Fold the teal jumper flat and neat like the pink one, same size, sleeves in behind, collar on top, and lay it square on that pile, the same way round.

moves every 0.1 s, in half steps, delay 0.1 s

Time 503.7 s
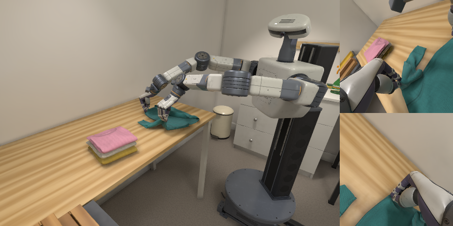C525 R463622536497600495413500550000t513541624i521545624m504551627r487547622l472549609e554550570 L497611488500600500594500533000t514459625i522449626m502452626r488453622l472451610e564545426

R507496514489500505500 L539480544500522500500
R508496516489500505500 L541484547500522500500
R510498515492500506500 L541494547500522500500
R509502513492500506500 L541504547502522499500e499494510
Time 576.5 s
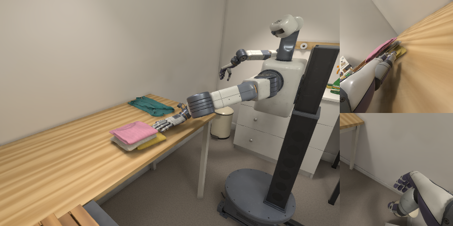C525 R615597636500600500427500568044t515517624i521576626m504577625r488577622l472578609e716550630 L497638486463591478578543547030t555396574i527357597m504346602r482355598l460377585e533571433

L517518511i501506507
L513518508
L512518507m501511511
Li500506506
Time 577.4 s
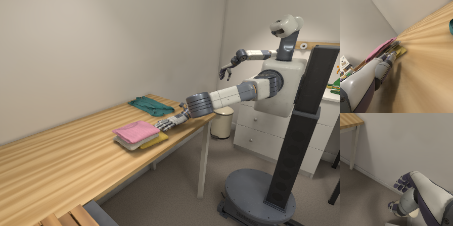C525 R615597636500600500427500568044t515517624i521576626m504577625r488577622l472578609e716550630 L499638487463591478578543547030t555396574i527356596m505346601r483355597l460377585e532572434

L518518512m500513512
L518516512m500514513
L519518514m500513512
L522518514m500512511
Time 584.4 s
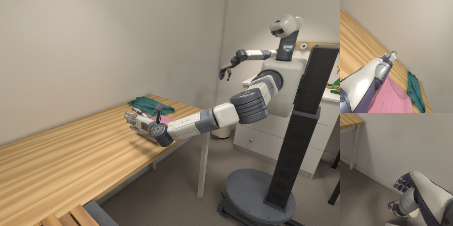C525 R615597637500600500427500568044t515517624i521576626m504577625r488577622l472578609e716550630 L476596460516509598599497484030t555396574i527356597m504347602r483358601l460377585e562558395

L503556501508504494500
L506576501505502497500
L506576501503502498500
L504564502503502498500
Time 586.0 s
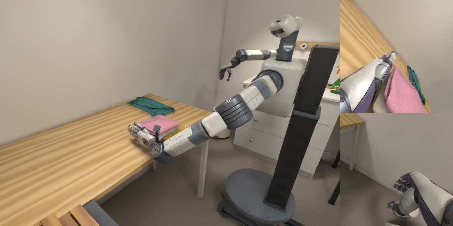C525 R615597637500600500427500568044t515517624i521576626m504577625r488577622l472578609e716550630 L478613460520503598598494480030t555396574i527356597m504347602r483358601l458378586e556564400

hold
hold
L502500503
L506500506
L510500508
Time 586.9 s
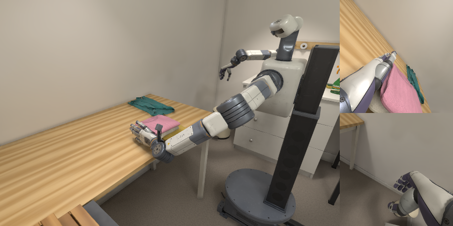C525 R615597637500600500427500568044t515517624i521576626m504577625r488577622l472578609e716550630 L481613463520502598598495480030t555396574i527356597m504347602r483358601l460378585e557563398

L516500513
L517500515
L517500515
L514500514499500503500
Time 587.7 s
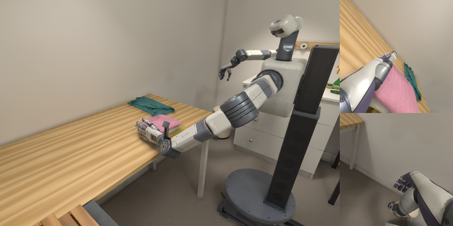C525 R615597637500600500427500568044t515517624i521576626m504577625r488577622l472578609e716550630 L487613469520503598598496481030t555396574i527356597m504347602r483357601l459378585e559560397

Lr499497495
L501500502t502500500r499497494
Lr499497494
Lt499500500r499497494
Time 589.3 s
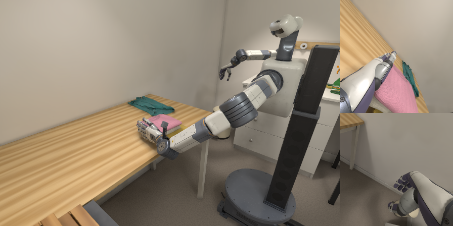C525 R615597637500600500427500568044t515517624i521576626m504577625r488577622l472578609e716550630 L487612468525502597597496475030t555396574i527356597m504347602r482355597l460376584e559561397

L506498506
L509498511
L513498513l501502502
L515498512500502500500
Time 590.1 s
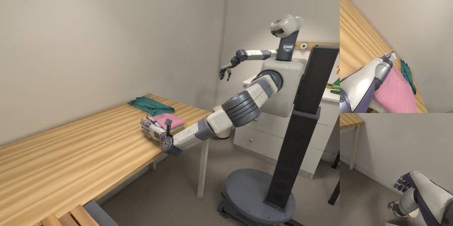C525 R615597637500600500427500568044t515517624i521576626m504577625r488577622l472578609e716550630 L492611473525502597597496475030t555396574i527356597m504347602r482355597l460377585e560559396

L512498511l500501501
L508498509l500501501
L507498507l500502502
Ll500501501
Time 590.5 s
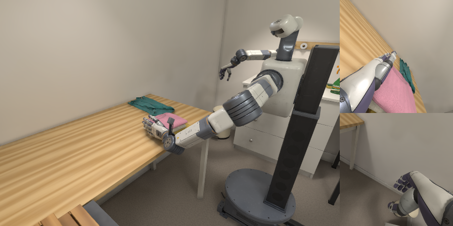C525 R615597637500600500427500568044t515517624i521576626m504577625r488577622l472578609e716550630 L494611475525502597597496475030t555396574i527356597m504347602r482355597l460378585e561558396

hold
hold
R491500487t500493500i500508500m500507500r500507500l500508500
R482500473t500481500i500520500m500519500r500517500l501516498 L500500500
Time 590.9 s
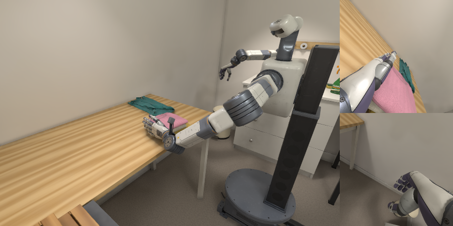C525 R614597636500600500427500568047t515516624i521578626m504578625r488578622l472581609e715549630 L494611475525502597597496475030t555396574i527356597m504347602r482355597l460378585e561558396

R472500458t500472499i500524500m500526500r500525501l500522494 L499500498l501500500
R466500448i500517499m500522499r500521500 L498500497
R462500439i500509498m500512499r500512499l500510495 Ll500500501
R459502434i500504498r500505499 L498502497
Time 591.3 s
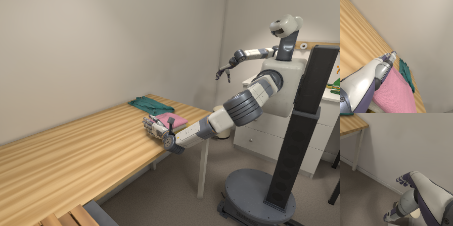C525 R607597625500600500427500568096t515489623i521600626m504605625r488604622l472602603e705543633 L494611474526502597597496475030t555396574i527356597m504347602r482355597l461378585e561558396

R456502431l500502499e423460510
R456502433e420456505 L498502497
R456502433e416458500 L496500498l500500499
R457502432 L496500498
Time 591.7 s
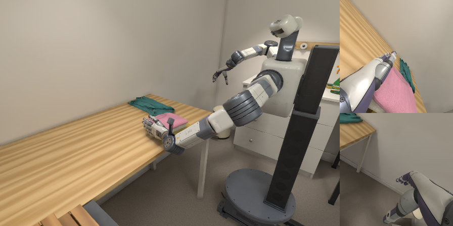C525 R598598610500600500427500568096t515488623i521601626m504606625r488606622l472604602e688534634 L494611474526502597597496475030t555396574i527356597m504347602r482355597l460378586e561559396

R457502432 L498500497
R456502433 Ll500499500
R456502433 L498500497l500500501
R457504432 Ll500500501
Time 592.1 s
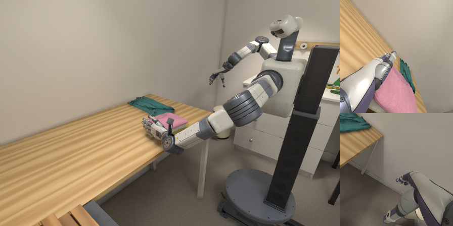C525 R589598595500600500427500568096t515488623i521601626m504606625r488606622l472604602e668529632 L493611473525502597597496475030t555396574i527356597m504347602r482355597l460377585e561559396

R456504433e411476470 L499500498
R457504435 L499500498
R457502435 L498500497l500499499
R457504432
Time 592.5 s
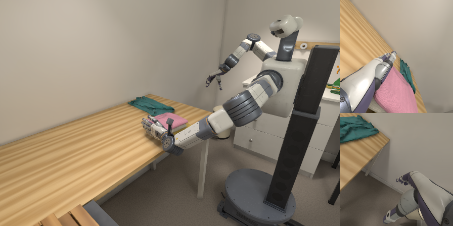C525 R579599581500600500427500568096t515488623i521601626m504606625r488606622l472604602e649525624 L493611473525502597597496475030t555396574i527356597m504347602r482355597l460377585e561559396

R457504435 L499502498498500501500l500499498
R457506435 L499502496
R456506433500502500500
R456508431500504500500 L501500497l500499499
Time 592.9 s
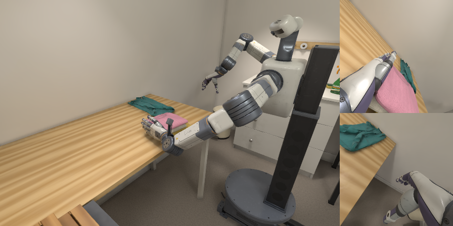C525 R570600567500600500427500569096t515488623i521601626m504606625r488606622l472604602e632525614 L493611472525503597597496475030t555396574i527356597m504347602r482355597l460378586e561559396

R454510427498504501500e430500438 L501500497
R454510427498504501500 L501500494
R454514427500504500500 L503500493l499499498
R454518427500504500500e435534438 L504500492500502500500
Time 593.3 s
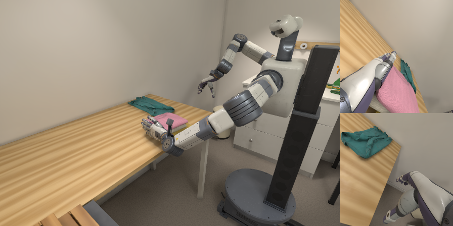C525 R560603551500600500430500571096t515488623i521601626m504606625r488606622l472604602e618526600 L493611471525503597597496475030t555396574i527356597m504347602r482355597l460377585e561558395

R453522428501504502500e436560447 L507500493
R456524433501506502500e442576452 L507502493l500499499
R459526438498506501500e451578455 L509502492
R461530444498504501500e459578455 L509500489
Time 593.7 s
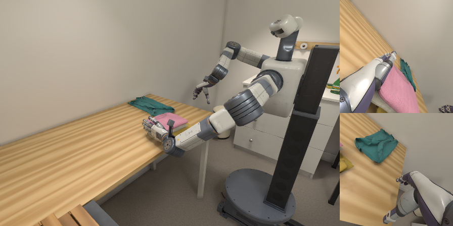C525 R550608536500600500432500574096t515488623i521601626m504606625r488606622l472604602e605540589 L495611470526503596596496474030t555396574i527356597m504347602r482355597l460377586e562558395

R467534454500504500500e466582460 L511500488l500498498
R473540463e474586464 L511500488
R477548472e483586475 L514500486
R481556479e492586481 L516500485500502500500
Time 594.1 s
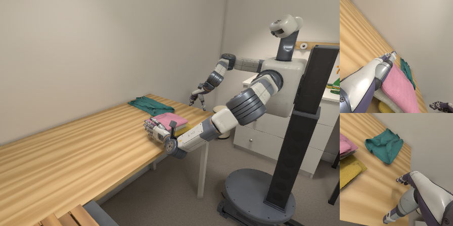C525 R544616527501600500434500575096t515488623i521601626m504606625r488606622l472604602e599559581 L497611467526503596596496474030t555396574i527356597m504347602r482355597l460376585e564556394

R488552486e497572485 L516500485
R493542490 L512502489
R497524495 L507500493
L503500498
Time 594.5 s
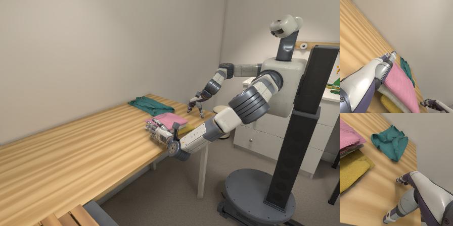C525 R542625525501600500434500575096t515488623i521601626m504606625r488606622l472604602e599569578 L500612464527503596596496473030t555396574i527356597m504347602r482355597l460376585e565555393

L500500500
hold
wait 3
L505500504
L508500509
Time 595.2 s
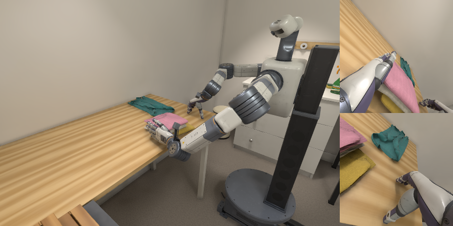C525 R542625525500600500434500575096t515488623i521601626m504606625r488606622l472604602e599569579 L500612464527503596596496473030t555396574i527356597m504347602r482355597l460376585e565555393

L513500513
L517500515
L519500518
L522500522l500501500
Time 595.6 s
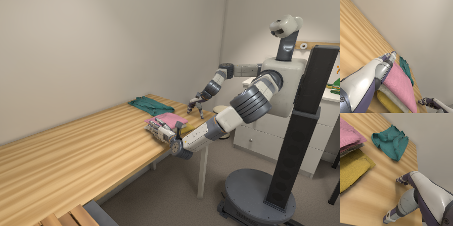C525 R542625525500600500434500575096t515488623i521601626m504606625r488606622l472604602e599569579 L504612468527503596596496473030t555396574i527356597m504347602r482354597l460376584e566554393

L523500523
L522500522l500501501e508502494
L522500522l500499499
L523500521
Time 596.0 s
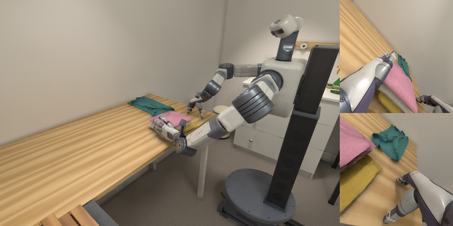C525 R542625525500600500434500575096t515488623i521601626m504606625r488606622l472604602e599569579 L508612472527503596596496473030t555396574i527356597m504347602r482355597l460378587e567554392

L523500521502500499500l500499498
L522500522l500499498
L523500523l500499497
L523500523l500500499
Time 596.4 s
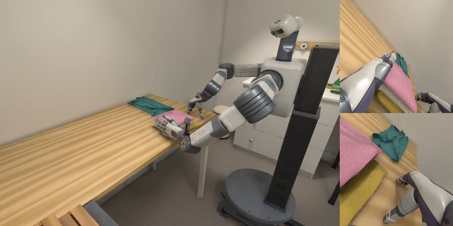C525 R542625525500600500434500575096t515488623i521601626m504606625r488606622l472604602e599569579 L513612477527502596596496474030t555396574i527356597m504347602r482354597l460376584e568553391

L520500520r500501500l500501501
L518498517l500501502
L514500514r500501501
L512500511r500501502
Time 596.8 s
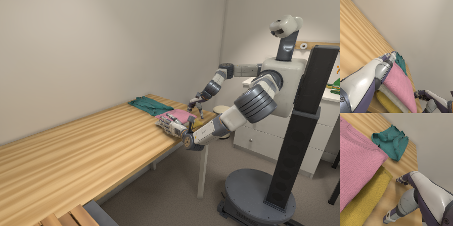C525 R542625525500600500434500575096t515488623i521601626m504606625r488606622l472604602e599569579 L517612481527503596596496474030t555396574i527356597m504347602r482355596l460377584e568553391

L507500507
Ll500501502
hold
hold
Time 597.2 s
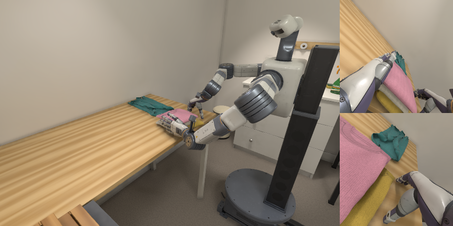C525 R542625525500600500434500575096t515488623i521601626m504606625r488606622l472604602e599569579 L518612482527503596596496474030t555396574i527356597m504347602r482355597l460377585e569553391

Lr500502501l501503503
Ll501504504
Ri501506498 Lr500501501l501502502
Ri501506498 Ll500499499
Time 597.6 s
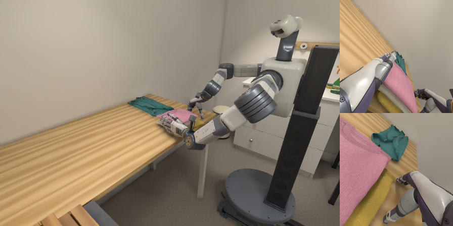C525 R542625525500600500434500575096t515488623i520602625m504606625r488606622l472604602e599569579 L518612482527503596596496474030t555396574i527356597m504347602r482356598l460379587e569553391

Ri501507498 Lr500499500l500499498
Lr500499499l500499498
hold
Ri501502499
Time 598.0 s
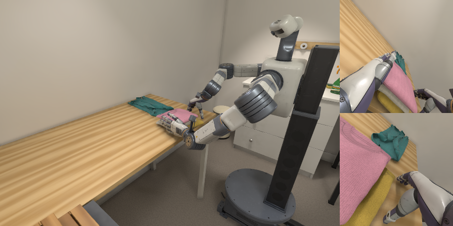C525 R542625525500600500434500575096t515488623i521608623m504606625r488606622l472604602e599569579 L518611482527502596596496473030t555396574i527356597m504347602r482355597l460378585e568553391

hold
Ri501500500
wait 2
Ri501499500
hold
Ri500498501
Ri500497501
Ri500498501
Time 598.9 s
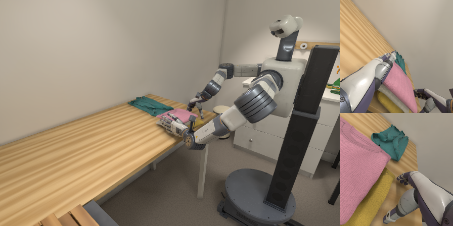C525 R542625525500600500434500575096t515488623i521607624m504606625r488606622l472604602e599569579 L518612482527502596596496473030t555396574i527356597m504347602r482355597l460377585e568553391

hold
hold
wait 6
Ri500500499
hold
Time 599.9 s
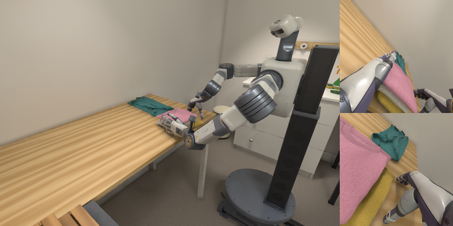C525 R542625525500600500434500575096t515488623i521605624m504606625r488606622l472604602e599569579 L518612482527502596596496473030t555396574i527356597m504347602r482355597l460377585e568553391

hold
Ri500500501
Ri500501501
hold
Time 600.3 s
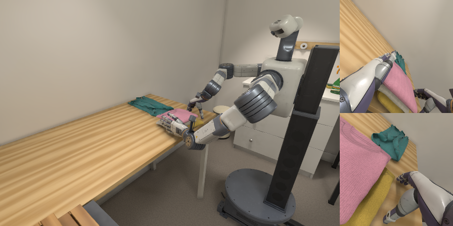C525 R542625525500600500434500575096t515488623i521606624m504606625r488606622l472604602e599569579 L518612482527502596596496473030t555396574i527356597m504347602r482355597l460377585e568553391

hold
hold
L502500503
L506500506
L510500508
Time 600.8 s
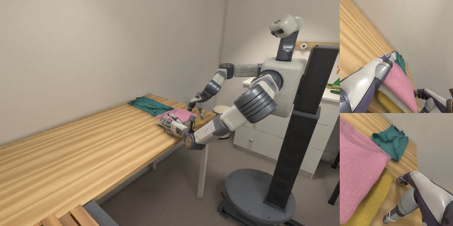C525 R542625525500600500434500575096t515488623i521605624m504606625r488606622l472604602e599569579 L518612482527502596596496473030t555396574i527356597m504347602r482355597l460377585e568553391

L511500509500502500500r500501501l500499500
L509500511
L509500511r500502503l500501502
L508500509
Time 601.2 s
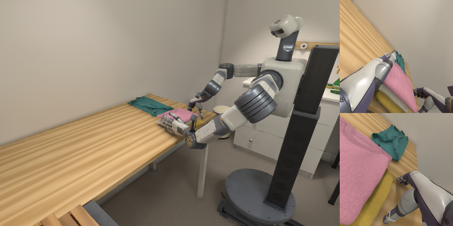C525 R542625525500600500434500575096t515488623i520605624m504606625r488606622l472604602e599569579 L520611484527503596596496473030t555396574i527356597m504347602r483354596l460376584e568553391

L510500508l500503503
L510500508r499502502
Ri502502499 L508500509r499502502
L508500509r499501501l500499499
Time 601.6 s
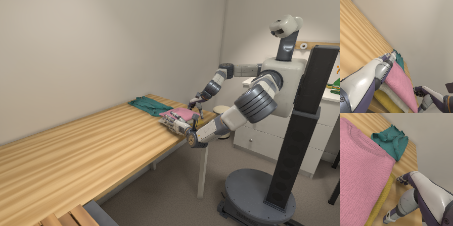C525 R542625525500600500434500575096t515488623i520605624m504606625r488606622l472604602e599569579 L522611485527503596596496473030t555396574i527356597m504347602r483355597l460378586e569553391

L511500509r499502502l500499498
Ri502502499 L511500509
L508502509
Ri503503499 L508502509
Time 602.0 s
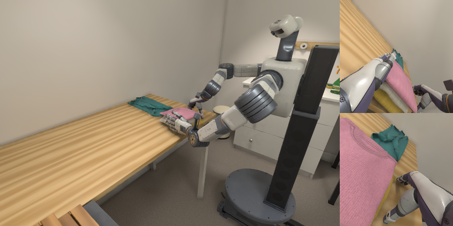C525 R542625525500600500434500575096t515488623i520604625m504606625r488606622l472604602e599569579 L524611487527503596596496473030t555396574i527356597m504347602r483354595l460377584e569553391

L512502511r498504505
R500500500500500500500i503504499 L497500499r498505506l500502503
hold
Lr497505505l500500501
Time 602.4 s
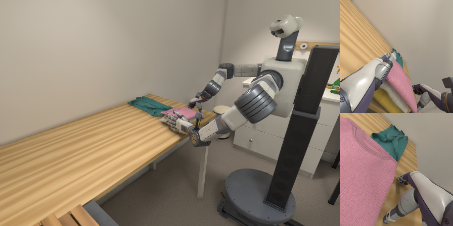C525 R542625525500600500434500576096t515488623i521607624m504606625r488606622l472604602e599569579 L524611487527503596596497473030t555396574i527356597m504347602r483355598l460378585e569553391

L500502500
Ri502500500
hold
Ri502499500
hold
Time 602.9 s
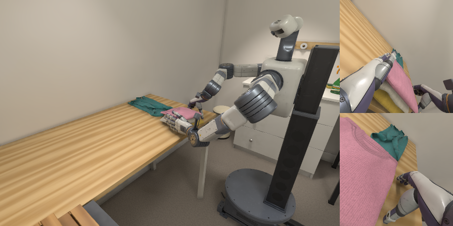C525 R542625525500600500434500575096t515488623i522608623m504606625r488606622l472604602e599569579 L523611487527503596596497473030t555396574i527356597m504347602r483356598l460377585e568553391

Ri501499501 Lr497502502
Ri501498501
hold
hold
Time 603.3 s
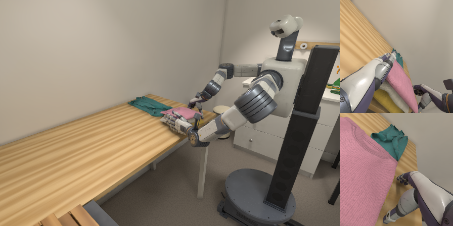C525 R542625525500600500434500575096t515488623i521607624m504606625r488606622l472604602e599569579 L524611487527503596596497473030t555396574i527356597m504347602r482356598l460377585e568553391

Ri501498501 Lr497502502
Ri501497501
hold
Lr498502502
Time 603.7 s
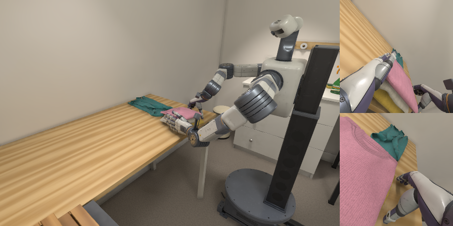C525 R542625525500600500434500575096t515488623i521606624m504606625r488606622l472604602e599569579 L524611487527503596596496473030t555396574i527356597m504347602r482356598l460377585e568553391

hold
L500500500
L495498496502500496500
L488498493503500493500
L483496489503500491500r499501502
Ri501498500 L481494489505500489500
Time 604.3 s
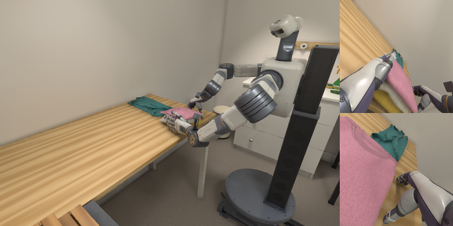C525 R542625525500600500434500575096t515488623i521605624m504606625r488606622l472604602e599569579 L522611486527501596596494473030t555396574i527356597m504347602r481357599l460377585e568553391

Ri500497501 L478494488505500489500r501499499
Ri500496501 L478494488505500489500r502499498
Ri500494502 L479494490507498486500
L478496493508496483500
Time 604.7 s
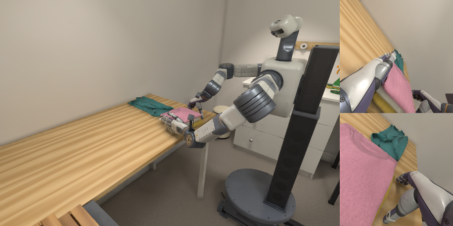C525 R542625525500600500434500575096t515488623i521602625m504606625r488606622l472604602e599569579 L517609483527495596595487473030t555396574i527356597m504347602r482356598l460377585e568553392

Ri500496501 L479496494509496482500r500499499
L479494494508496480500
L481494496508496480500
L482496495509496482500
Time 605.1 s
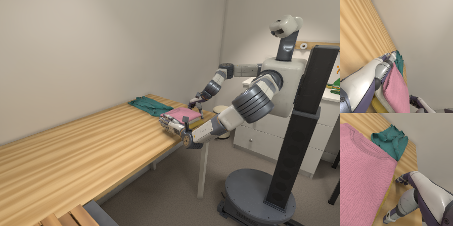C525 R542625525500600500434500575096t515488623i521598626m504606625r488606622l472604602e599569579 L513608482522485596593475474030t555396574i527356597m504347602r482355597l460377585e567553392

L482496498511496481500
Ri500506499 L483496499508498480500
Ri500507498 L485496503508498483500
Ri500507498 L488498503507496486500
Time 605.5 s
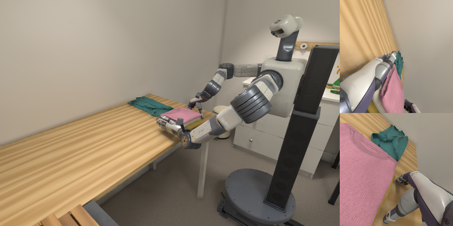C525 R542625525500600500434500575096t515488623i521601626m504606625r488606622l472604602e599569579 L509607482518475595589464474030t555396574i527356597m504347602r482355597l460377585e566554393

Ri500504498 L489498502507496488500
L494498502504498492500
Ri500503499
L500500500
